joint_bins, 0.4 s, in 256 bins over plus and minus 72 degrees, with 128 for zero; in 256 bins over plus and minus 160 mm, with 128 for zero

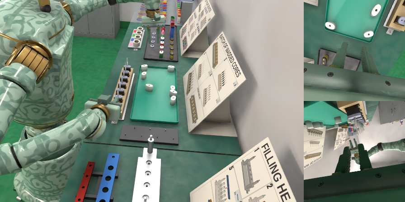R joints -29 64 33 136 148 -57 127, 356 -218 138, 26 93 -26, -96 27 1, 18. L joints 113 49 -86 99 -118 112 -81, 542 233 170, 7 -12 -99, -99 8 -8, 30. Torso joints 227. Base. Camera 411 -941 678, 10 79 -60, 100 -8 5

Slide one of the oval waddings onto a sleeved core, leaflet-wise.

123 131 147 126 133 117 142 42 128 128 128 128 128 128 128 70 128 128 128 128
